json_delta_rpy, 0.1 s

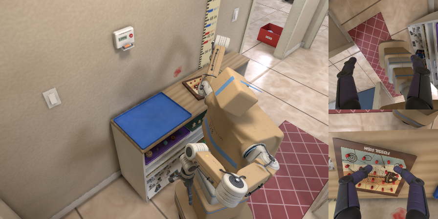R -195 -630 121, -1 0 -100, 94 33 -1, 50, tips 0 -34 146, 0 33 146. L 365 161 183, 1 0 -100, 0 -100 0, 126, tips 0 75 146, 0 -74 147. Base. Camera 654 655 1286, -24 -67 -70, -95 32 1

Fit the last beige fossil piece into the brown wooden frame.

{"right": {"position": {"x": 6.8, "y": 8.9, "z": 8.5}}, "left": {"position": {"x": 0.3, "y": -0.5, "z": 0.0}}}
